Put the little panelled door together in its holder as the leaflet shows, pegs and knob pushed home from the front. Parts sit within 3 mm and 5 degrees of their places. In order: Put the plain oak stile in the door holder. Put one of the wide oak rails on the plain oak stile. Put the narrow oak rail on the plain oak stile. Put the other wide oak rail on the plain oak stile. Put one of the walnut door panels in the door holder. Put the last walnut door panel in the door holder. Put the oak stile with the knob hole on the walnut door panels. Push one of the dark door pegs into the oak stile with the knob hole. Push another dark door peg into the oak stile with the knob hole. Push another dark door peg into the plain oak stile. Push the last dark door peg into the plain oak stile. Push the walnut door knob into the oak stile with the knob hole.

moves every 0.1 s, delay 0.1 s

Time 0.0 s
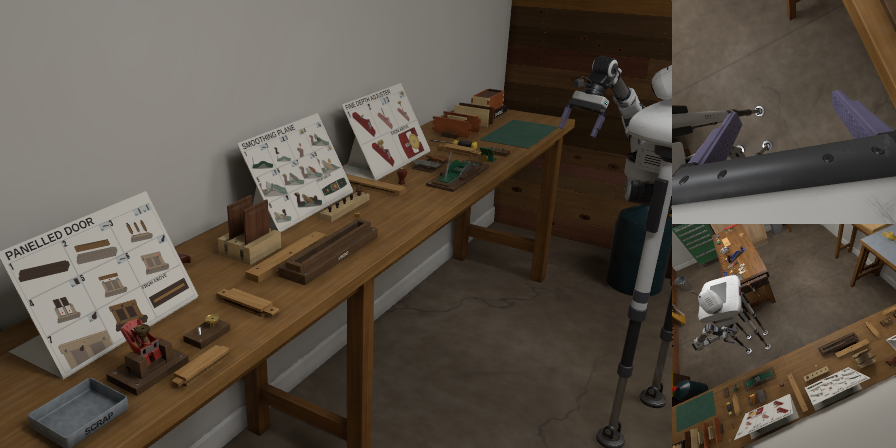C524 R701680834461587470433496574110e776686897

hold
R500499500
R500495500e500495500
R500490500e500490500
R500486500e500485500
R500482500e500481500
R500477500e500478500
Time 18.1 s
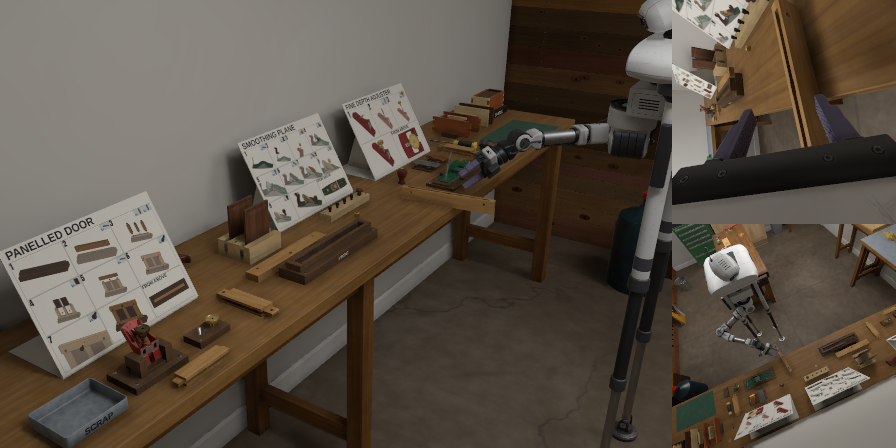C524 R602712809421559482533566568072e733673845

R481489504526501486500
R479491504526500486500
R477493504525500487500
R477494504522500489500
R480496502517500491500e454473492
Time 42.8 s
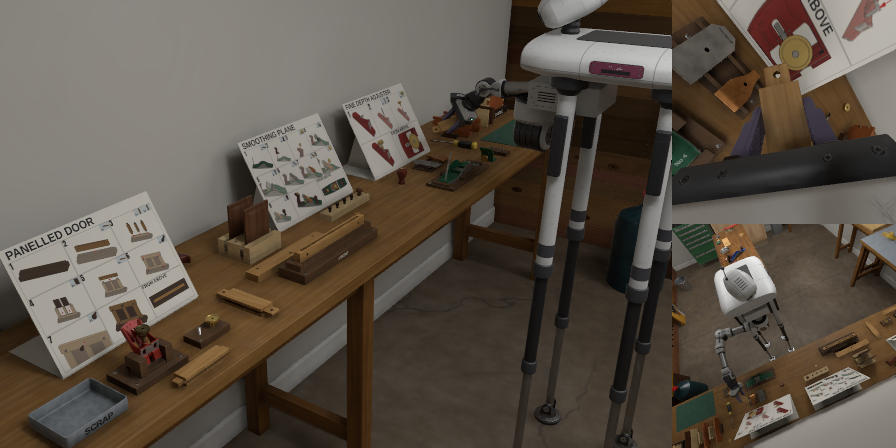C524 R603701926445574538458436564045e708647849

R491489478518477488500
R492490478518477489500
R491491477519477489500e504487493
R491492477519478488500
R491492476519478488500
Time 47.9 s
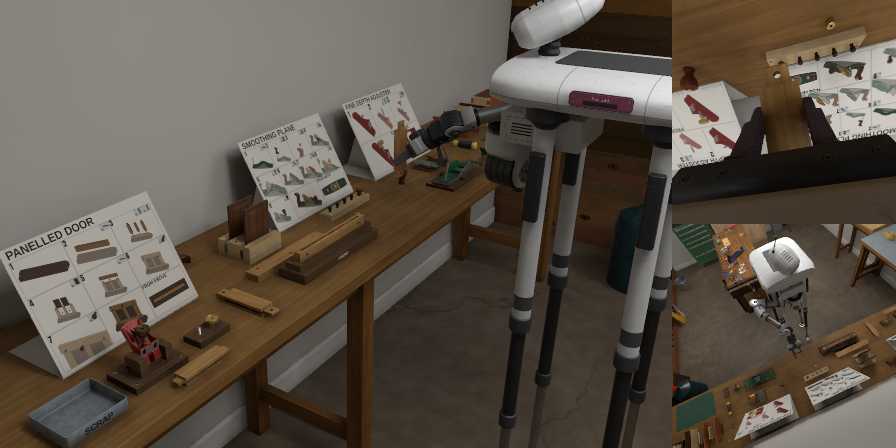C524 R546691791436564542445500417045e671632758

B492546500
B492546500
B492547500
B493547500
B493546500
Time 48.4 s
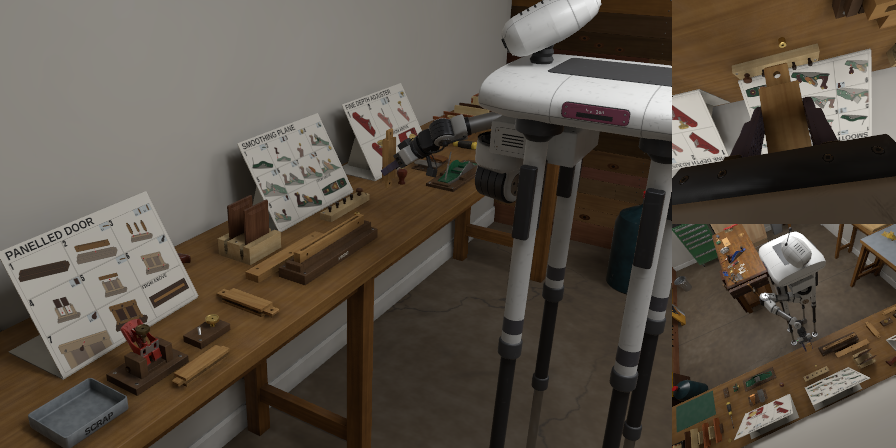C524 R536691768436565542445500417045e661632734

B493546500
B492546500
B492545500
B492544501
B493544501
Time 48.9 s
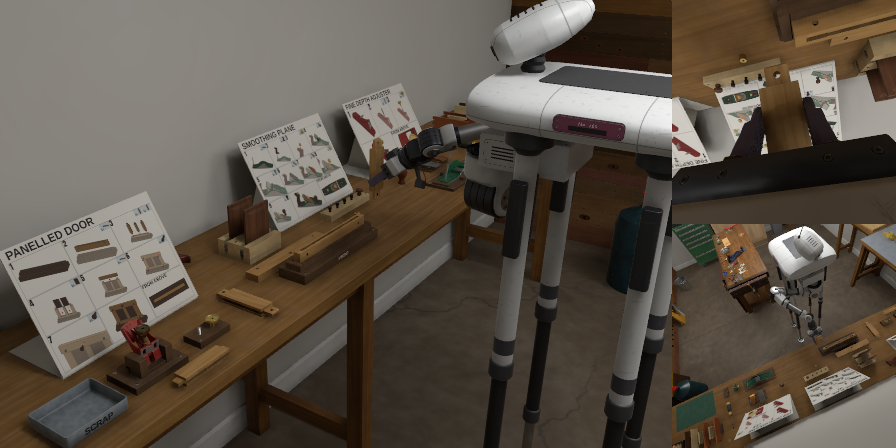C524 R525691745436565542445500417045e650632711

B493544500
B493543500
B493541500
B494540500
B494539500
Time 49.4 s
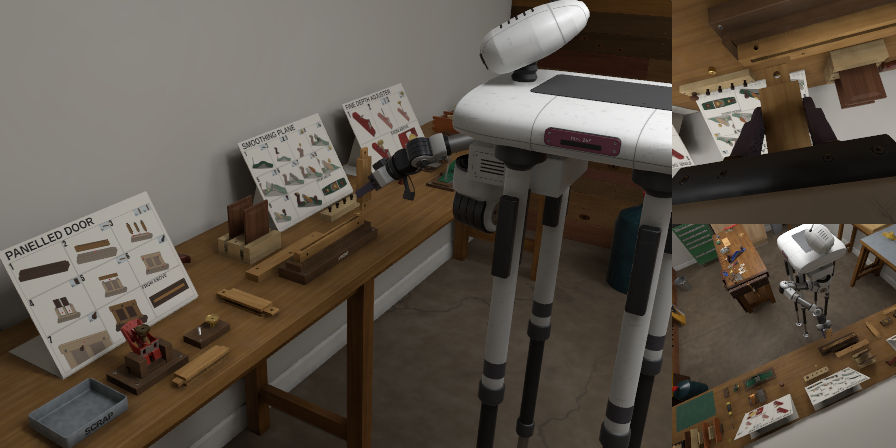C524 R516691724436565542445500417045e641632690

B494539500
B494537500
B494536500
B494534500
B494533500
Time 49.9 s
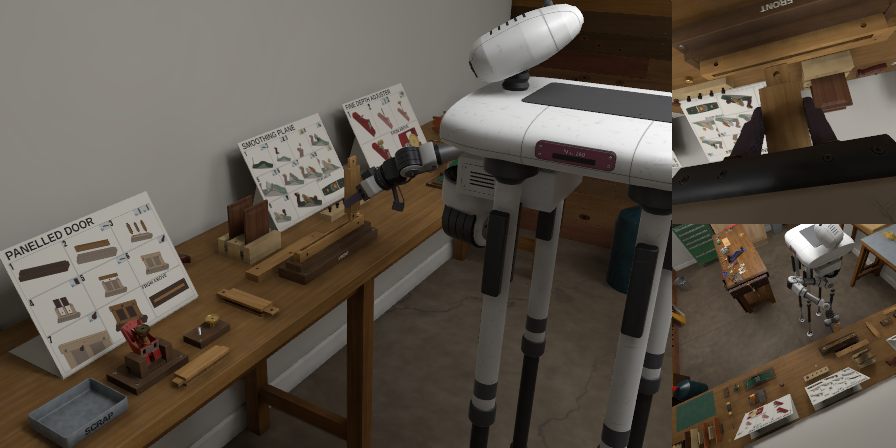C524 R507691705436565542445500417045e632632672

B495531500
B495530501
B496528501
B496526500
B496524500
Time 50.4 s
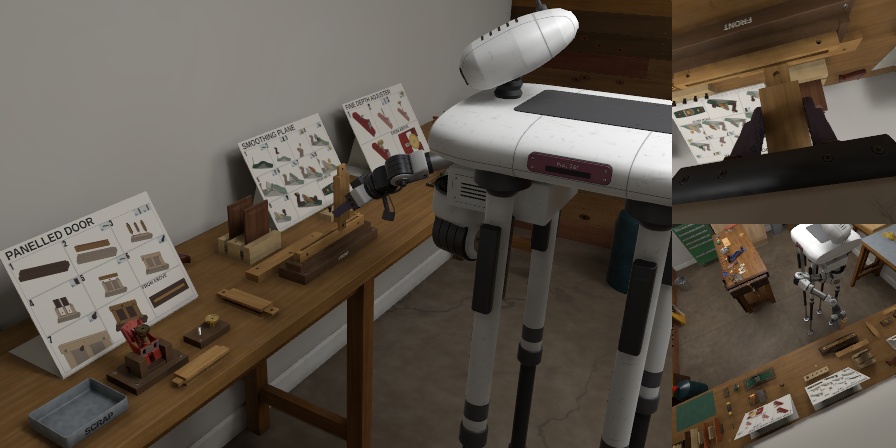C524 R500691690436565542445500417045e625632657

B496522500
B496521500
B497519500
B498517500
B498514500
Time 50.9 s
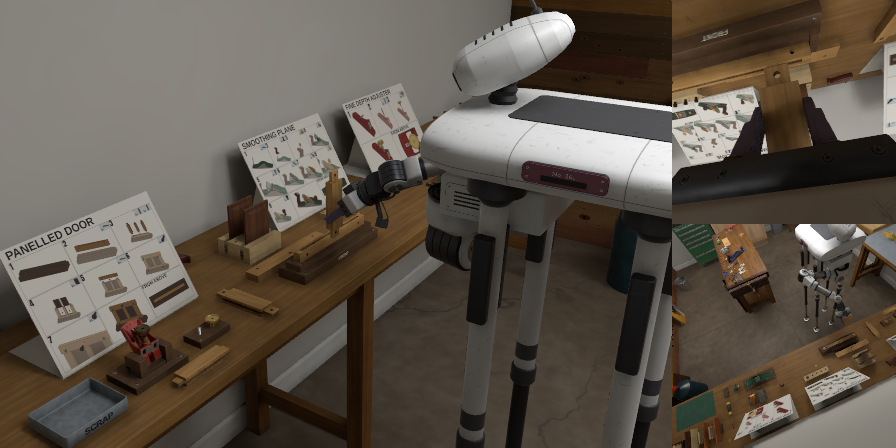C524 R496691680436565542445500417045e621632647

B498512500
B498510500
B498508500
B499506500
B500504500
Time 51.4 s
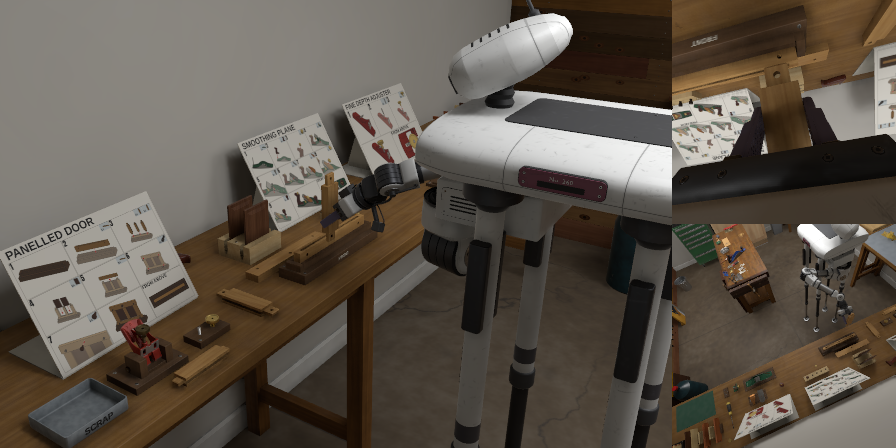C524 R494691675436565542445500417045e619632642

hold
hold
hold
hold
hold
R499510502
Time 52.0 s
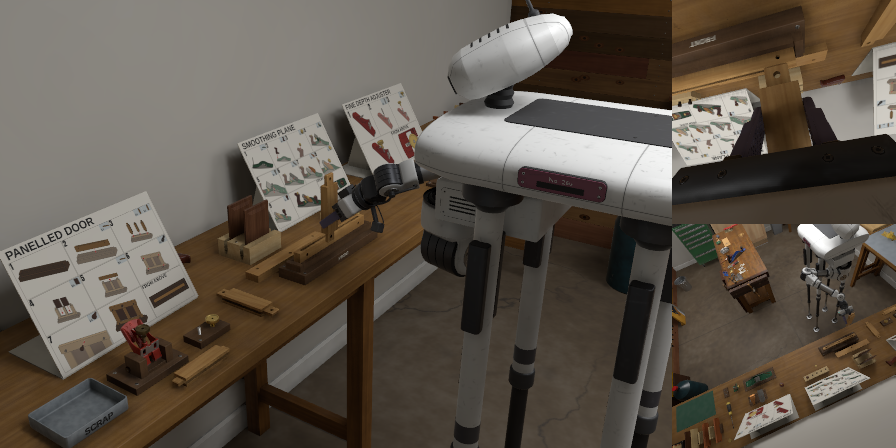C524 R493691675436565542445500417045e619632642

R499520504
R499523504
R500520503
R500511501
R500503500
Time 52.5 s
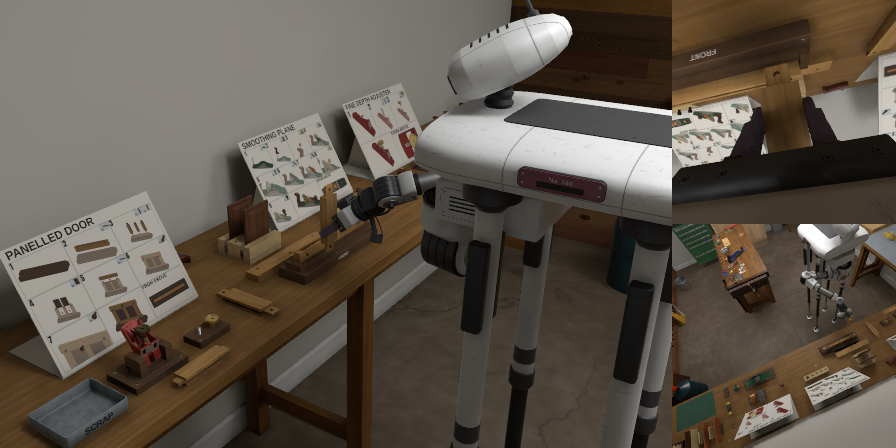C524 R493700677436564542445500417045e618641645

hold
hold
R492499505501500501500
R483499511
R476499516
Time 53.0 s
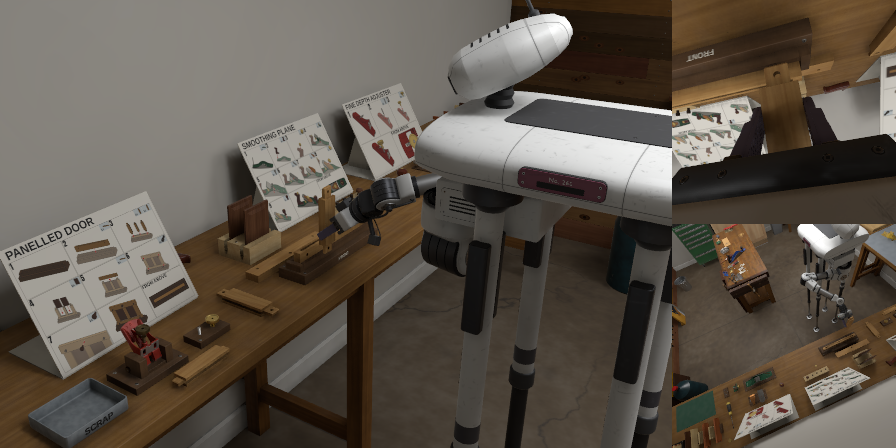C524 R489700679436564542445500416045e615642648

R473498518501499500500
R476499516501499501500
R481500513
R485502510
R488503507
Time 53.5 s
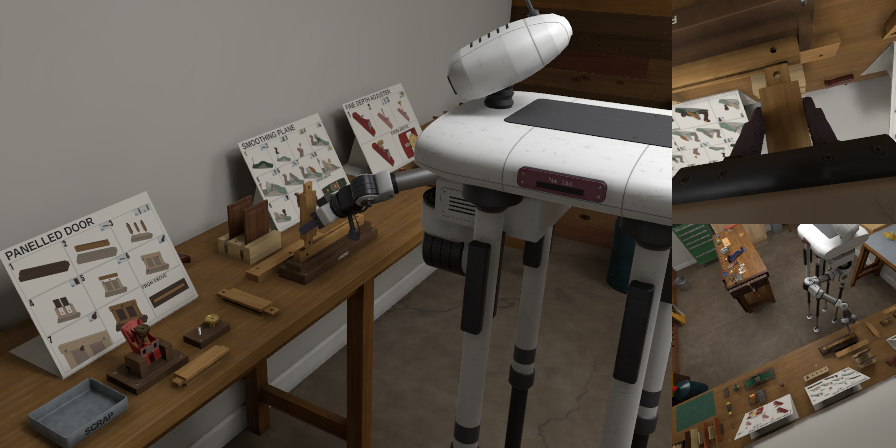C524 R477701687435563542446500416045e604643656

R494503504
R498501502
hold
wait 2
R501501500
R501503500
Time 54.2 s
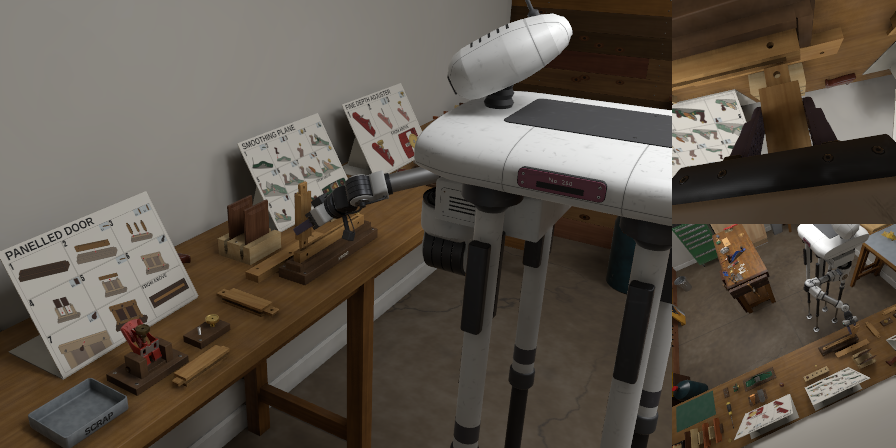C524 R475702688435563542446500416045e602644658

R501505500
R500505500
R500505500
R500505500
R501505500500501499500
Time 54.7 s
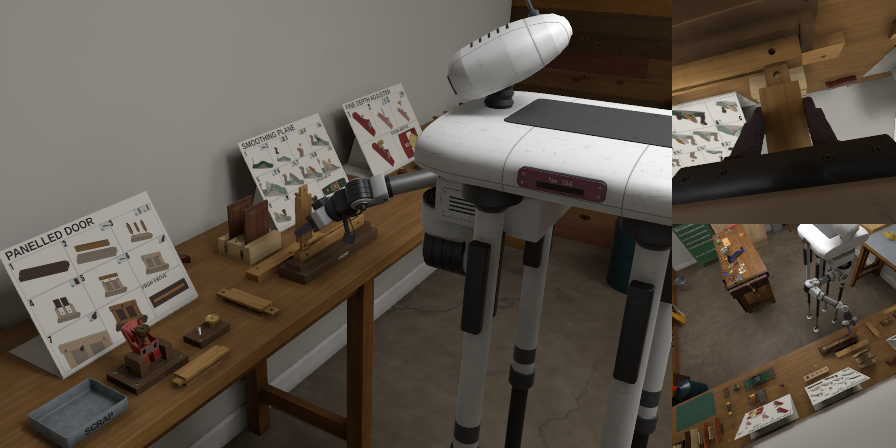C524 R476704688435563542446500416045e602647658

R501505500
R500505500
R500505500
R500505499
R500505499
